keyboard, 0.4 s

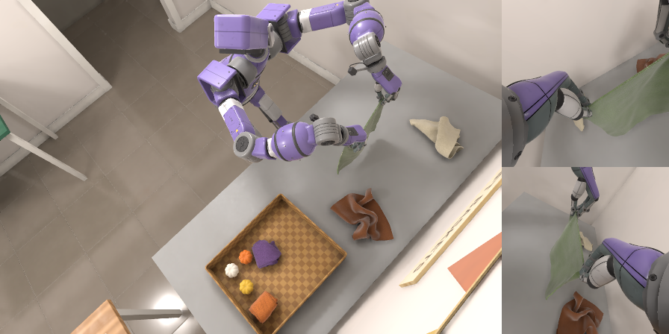R 158 996 527, 0 100 0, 93 0 37, 0, tips 16 46 122, 21 54 124, 4 56 125, -13 52 122. L 296 994 696, 0 100 0, -76 0 65, 0, tips 15 -39 125, 21 -52 126, 4 -49 125, -13 -47 122. Base. Camera 1311, -17 89 42, 98 19 0

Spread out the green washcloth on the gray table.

R> a3 f34 w3 q6 L> a6 f32 w3 e7
